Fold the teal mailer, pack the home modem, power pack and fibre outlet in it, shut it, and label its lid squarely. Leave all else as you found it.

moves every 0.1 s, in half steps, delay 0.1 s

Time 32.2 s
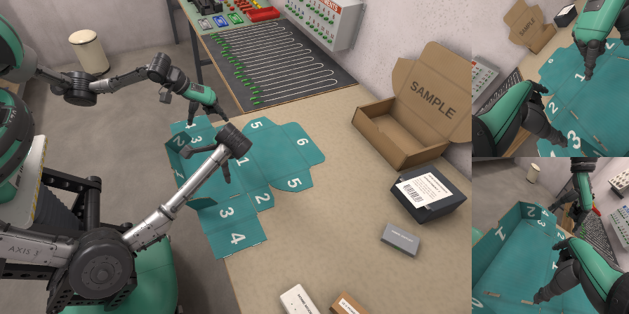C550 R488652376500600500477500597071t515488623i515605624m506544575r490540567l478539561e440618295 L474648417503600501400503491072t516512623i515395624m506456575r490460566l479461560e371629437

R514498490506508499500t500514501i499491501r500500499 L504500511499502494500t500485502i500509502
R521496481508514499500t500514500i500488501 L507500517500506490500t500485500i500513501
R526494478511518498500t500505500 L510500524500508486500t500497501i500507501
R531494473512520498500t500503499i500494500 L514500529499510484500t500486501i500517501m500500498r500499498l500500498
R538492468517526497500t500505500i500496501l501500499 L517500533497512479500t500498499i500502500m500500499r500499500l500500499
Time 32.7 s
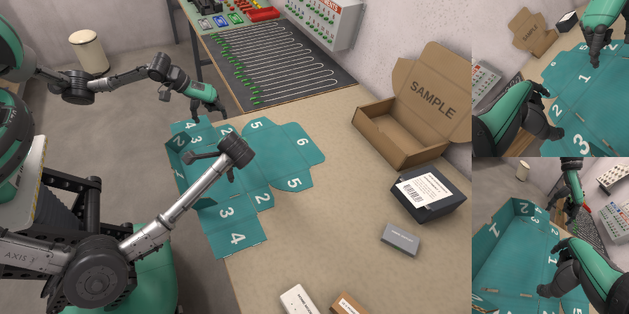C550 R495651372502600509491491599049t515503624i515591625m506544574r490540566l478539560e438619290 L477648423514599499401514497043t515493625i515414627m506456574r490460565l479461559e367629439

R545492463521532497500t500502499i500498499l501500500 L518500537498512477500t500494500i500505500
R549494459521534497500t497500500i500499499 L518502539500514478500t500481498i501519498m500500498r500500498l500499498
R547494459521534497500t498499500 L518502539500514476500t500503499i500498498m500500501r500501501l500500501
R547494461521534495500t499499500 L518504537498514475500t500508499
R547496461521534495500 L518504539498514477500t498513499
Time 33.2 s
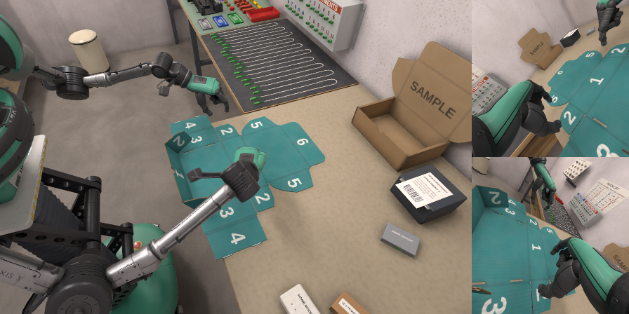C550 R506650363509597524517475595047t513505624i515589624m506544574r490540566l479539560e433623282 L482649431532595496406532507040t516490624i515415625m506456574r490460566l478461559e361627444

R547496461519534495500t501500500 L518504537499514480500
R545496463519534497500t501500500 L515506531499514482500t500502500l501500500
R545498463519534497500 L509512520500512486500t501501500
R542500464519532497500t501500500 L504520513499508492500
R533500471515530496500 L501534504501506496500
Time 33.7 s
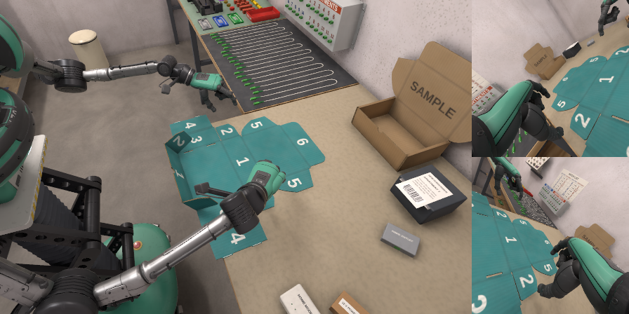C550 R519649353522590537545457579047t515504624i515590624m506544574r490540566l479539560e427627278 L486652438544589491413545517048t515496624i515411624m506456574r490460566l479461560e360624448

R524510480511526498500 L502544500
R514532490504518499500 L500550498500502500500
R505556497 L500546500
R500562500500504498500 L498538500500502500500
R498558502 L498530498
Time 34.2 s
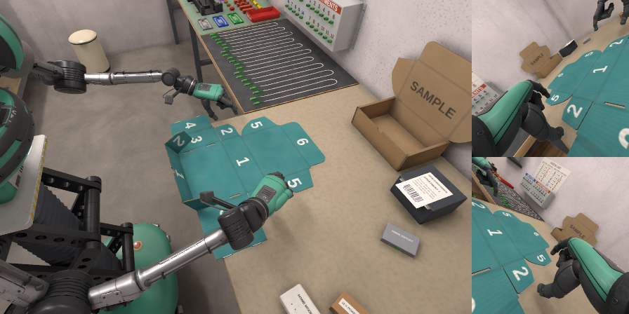C550 R522659351527589537553454572047t515504624i515590624m506544574r490540566l479539560e423630279 L486663438545589491413546519048t515496624i515411624m506456574r490460566l479461560e360625447

R498546502 L498522498
R494530501 L497516493
R483514503 L494512487t498500500
R471506503t498500500 L489512480
R462506494t499498500 L483510477
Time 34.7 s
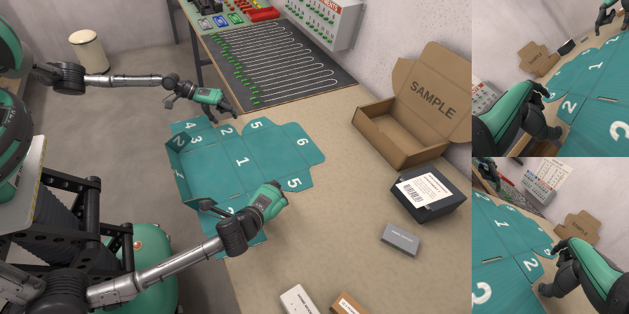C550 R518664352528589537552454572044t512507623i515590624m506544574r490540566l479539560e419632280 L484665436545589491413546520044t509492623i515411624m506456574r490460566l479461560e359626446

R468500487 L484506483t504504500
R494492487t501495500 L498496500t506506500
R515486492498496502500t503497497i500496493 L508490511500502502500t506504497i500505493
R518488499493488503500t503505491i501490485 L512490512501510506500t503496491i500510485
R510496502489480504500t503511484i501489485 L507496505505520509500t502489484i501510485
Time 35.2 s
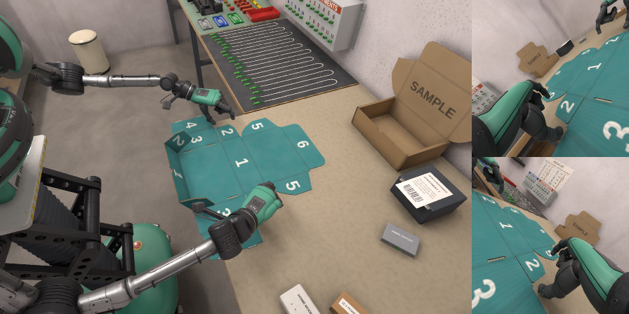C550 R517663349524590536549457576038t515509618i516581614m506544574r490540566l479539560e419631277 L484664436541590490413543524038t515490617i515420613m506456574r490460566l479461560e360625447

R504500503485472504500t501509488i500497493 L504500501508530513500t501490492i500501500
R501502504483466505500t500504492i500498496 L502504498510534516500t500489497i501507500m500500498r500499498l500500498
R501504504483462507500t499500501i500499499 L505502497510536516500t499499497i500502497m500501500r500499500l500499500
R501506506481462507500t500504500i501494497m500500498r500500498l500500498 L505506495509538518500t499498499i500504498m500500499r500500499l500500499
R501508508481462505500t500500499i500499500m500499500r499500500l500500499 L507508495509538518500t500489496i501510497m500500498r500500498l500500498
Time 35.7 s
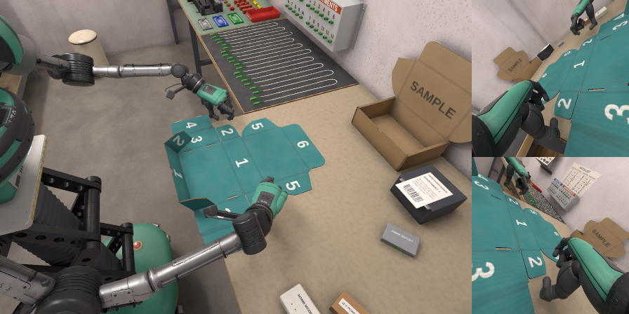C550 R517664350511595528528470591028t516516609i516576608m506544574r490540566l479539560e432624281 L485665435527595487419530550026t515482609i516425610m506457574r490460566l479461559e371619450

R501508508483464505500t500504498i500496499m500500499r500500499l500500499 L505508497509536518500t500503498i500497498m500500501r500500501l500500501
R501508506483468505500t500499498i500503500m500500501r500500501l500500501 L505508495508532515500t501501498i500499497m500500501r500500501l500500501
R499506506485472506500i500502500 L505506497508528513500t501506499i500495499m500500502
R499506504487478504500 L503506496506522511500t500503499i500497499
R499504504491484503500 L501504496505516507500
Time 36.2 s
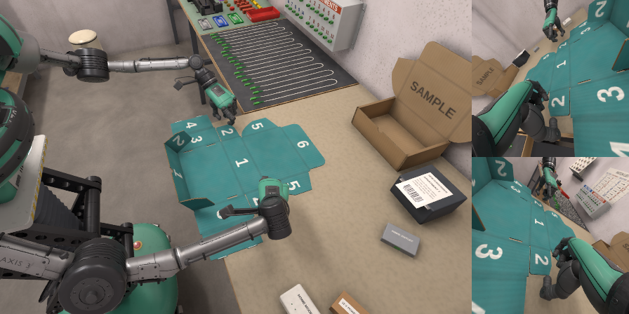C550 R517666351501599516503484599028t516517607i516576607m506543574r490540566l479539560e442614290 L485667435511599489433516572026t516481607i516425608m506457574r490460566l478461559e385614447

R498502502496490501500
L500500500502504502500t500501500
hold
L500498500500500500500
R502504500 L502502500
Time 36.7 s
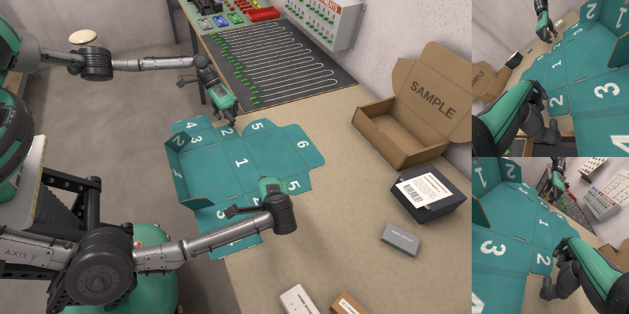C550 R517667351500599514498486599028t516517607i516576607m506543574r490540566l479539560e444613292 L485668434509599489436514575029t516483607i516423607m506457574r490460566l478461559e387613446

R504516503 L504512501
R508524503 L508522501
R508530503 L510526502
R507524505 L511520498
R500514510 L507510493
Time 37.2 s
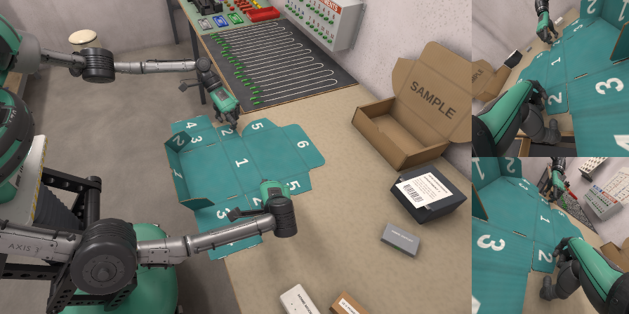C550 R518672352500599514499486599028t516517606i516576607m506543574r490540566l479539560e445611296 L487673434509599489436514575029t516483607i516423607m506457574r490460566l478461559e390613443

R496504512 L504502487
R493504515 L505502485
R493504517 L507502483
R493502519 L507500483
R493500517502500500500 L507498485498500498500
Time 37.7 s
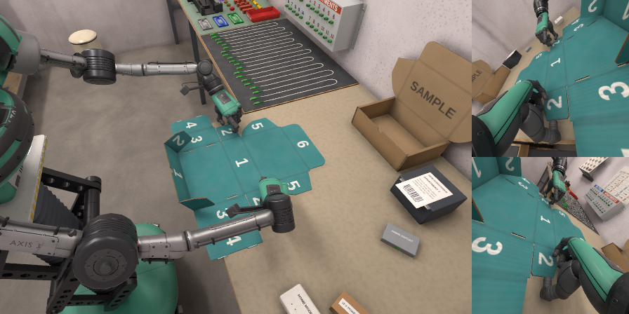C550 R517672355500599514499486599030t515515607i516576607m506543574r490540566l479539560e445611298 L488673431509599490436513575031t515485607i516423607m506457575r490460566l478461559e391613442

R494492513510500500500 L504490488491500492500
R496484510518500501500t502503499 L504482490485500490500t502497499
R497478508524500502500 L503476492482500485500
R494470509528502501500t503505498 L502470490479500482500t503495498
R492466511532502501500 L500466488475498480500
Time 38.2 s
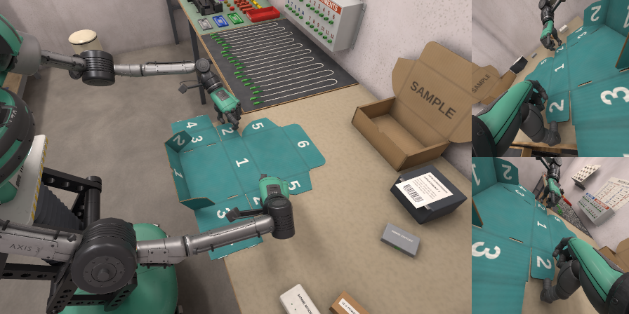C550 R517668356500596528499472596031t514514608i516576607m506543574r490540566l479539560e443613295 L489668431518596479438527573032t514486608i516423607m506457575r490460566l478461559e388615443

R492464513534504502500t504506497 L503462484473496477500t503494497
R493462519536506500500 L505462481472496475500
R490462525538508500500t504505498 L508462475470494475500t504495498e477524492
R487464532540508500500 L511464467470492475500
R486468536536512500500 L514468464473486477500
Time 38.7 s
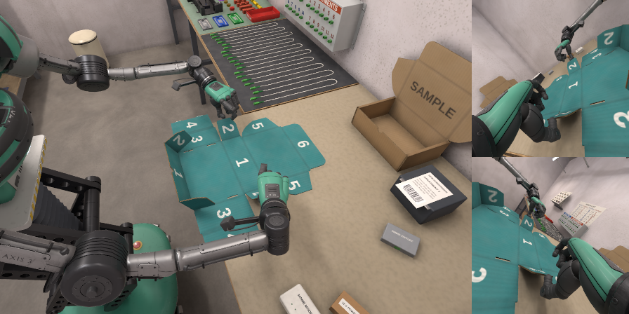C550 R516655361503581558504442581024t517521605i516576607m506543574r490540566l479539560e438619292 L491656426540581458444558559025t517479605i516423607m506457575r490460566l478461559e382620443

R487472540527522498500t503499500 L517472460481478481500t502501500
R485480544516530499500t502498501 L519478457488470486500t501503501
R484490546508536499500t501497501 L519488457495466493500
R487498544500538500500t500496501 L521498459500462502500t500504501
R491504543493538503500t499496501 L522504463505462509500t499503501
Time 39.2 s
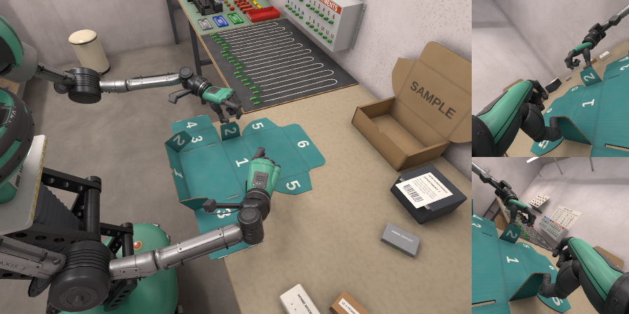C550 R513652371519576562522435573026t519519606i516576607m506543574r490540566l479539560e425631292 L496652417555576465435565541027t518481606i516423607m506457575r490460566l478461559e373628438

R492506539487536506500t498497501 L520508465506464511500t499503501
R492512537485532508500 L518512466508468513500
R492518535482530509500t498498500e489504506 L517518468505470517500t499502500
R495524534483528516500t499499500e498500512 L519522473500470522500t499501500
R497530528487526520500e505498517 L518530479498472526500
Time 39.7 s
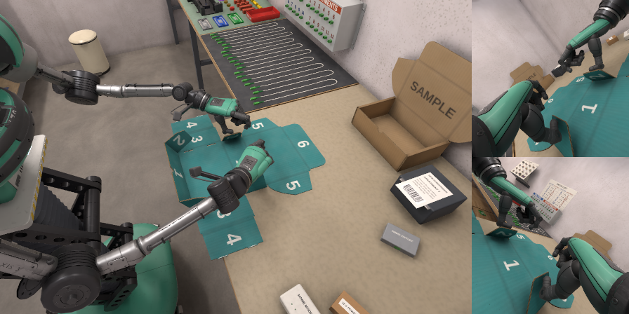C550 R512656380527585544547448571029t516516607i516576607m506543574r490540566l479539560e420633293 L501656410550585484418553523030t516484607i516423607m506457575r490460566l478461559e374630434

R498538524488524526500e513494522 L515540482493476529500
R501540520487520530500e520488524 L514544486491480533500
R501542516485514532500t500501499e531480523 L511544492490484535500t500499500e541492474
R502538512485510532500e537474520 L507540493492488535500e541482495
R503528507485508528500e536472516 L505528497495492530500e538476506
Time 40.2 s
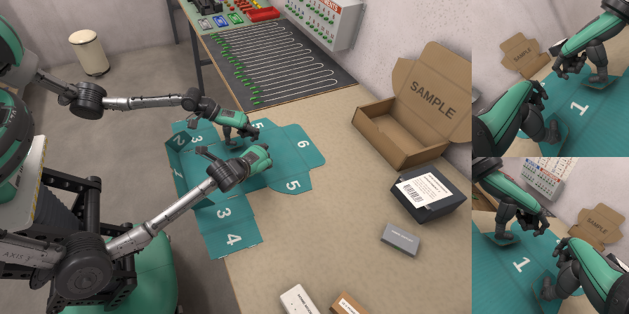C550 R511667384509595530568472567028t516517607i516576607m506543574r490540566l479539560e426629299 L503667406527595483404528505029t516483607i516423607m506457575r490460566l478461559e383630424

R502514502487506518500e524480512 L502514498498494522500e528482504
R499498496492502501500 L498496502507498505500
R499480492497498483500t500499500 L495480505516502490500t500500499
R500466486497494471500 L490466511521508481500e473514504
R501458482499488469500 L490460515520512477500e469510513
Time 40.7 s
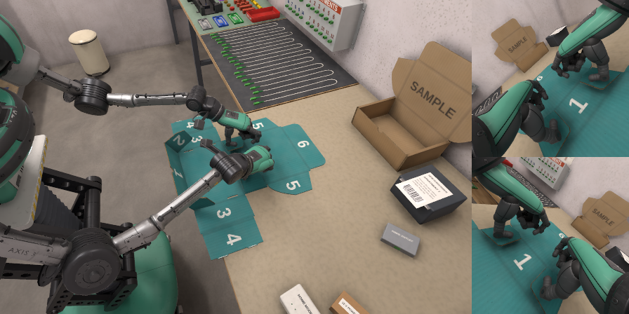C550 R512664382515596523567473569028t516517607i516576607m506543574r490540566l479539560e428628298 L502664408526596493404527509028t516483606i516423607m506457575r490460566l478461559e384629426

R504460474502480476500 L486458524511520480500
R507464467507472485500 L485464532503528484500t500501500
R510472463508468491500 L482472538500534490500
R511482459507466497500 L479482539499536492500
R511488455504464499500 L479486541499536496500
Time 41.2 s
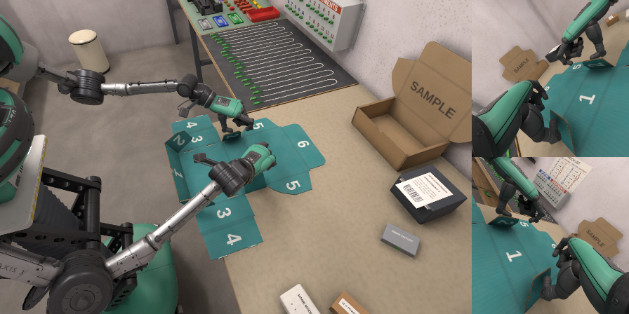C550 R514657375519593531546464581028t516517607i516576607m506543574r490540566l479539560e431625286 L498657415535593489412537531029t516483607i516423607m506457575r490460566l478461559e378625439

R506486448500464500500 L478484533499532504500
R493474432492466499500 L474464510504526513500
R480466414488472496500 L468454483509520522500
R466472399491480494500 L458462461514516527500
R457488394497488495500 L451482441518518527500
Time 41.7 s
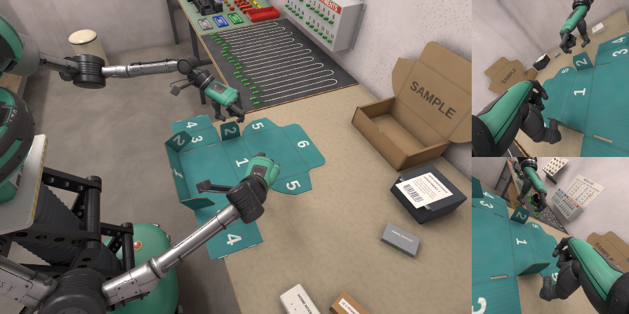C550 R511651356514594530523467592028t516517607i516576607m506543574r490540566l479539560e433620272 L490649415521597487418524551029t516483607i516423607m506457575r490460566l478461559e379618446

R453500391505494495500 L448498421518520525500
R449510390511498494500 L452508411517520523500
R442518393515500492500 L457516414515516521500
R435526402518498491500 L468528432512512516500
R431542414520498491500 L484550463
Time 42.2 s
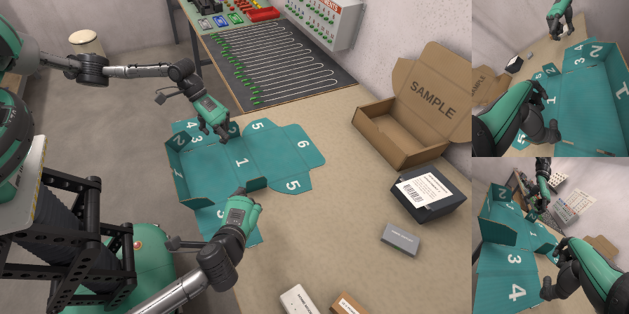C550 R496654327520589541516455588028t516517607i516576607m506543574r490540566l479539560e413620251 L478653394500600500424500566029t516483607i516423607m506457575r490460566l478461559e384618443

R433554426519498493500 L494566487500504502500
R446554447517498495500 L498568500
R463540468512498498500 L500550502
R480522485 L502526502
L500510500
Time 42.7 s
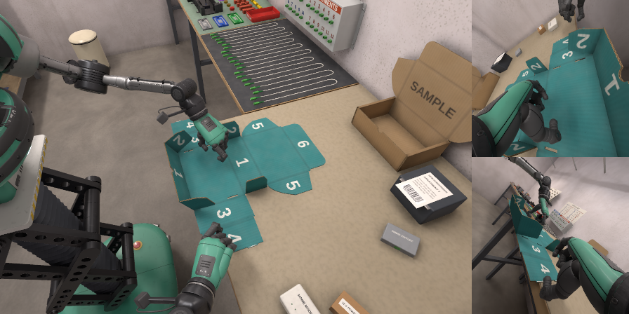C550 R486663318523583551513445582028t516517607i516576607m506543574r490540566l479539560e397624249 L478666394500600500425500566029t516483607i516423607m506457575r490460566l478461559e383621441

R498502500
hold
hold
R500514500504500499500 L502512502
R502530500509500497500 L502528502
